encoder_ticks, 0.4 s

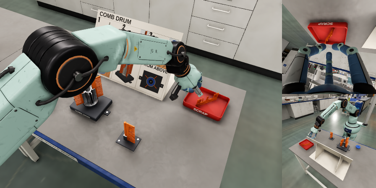R joints 9 52 61 -22 30 -50, 750 -175 122, 48 -29 -83, 54 84 2, 20, tips 0 -18 146, 15 9 146, -15 9 146. Torso joints 284. Base. Camera 163 -342 704, 55 41 -73, 60 -80 1
2152,2638,2738,1796,2389,1483,20,0,-18,146,15,9,146,-15,9,146,284,0,0,2048

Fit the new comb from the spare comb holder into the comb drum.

2149,2490,2897,1897,2471,1549,20,0,-18,147,15,9,147,-15,9,146,284,0,0,2048
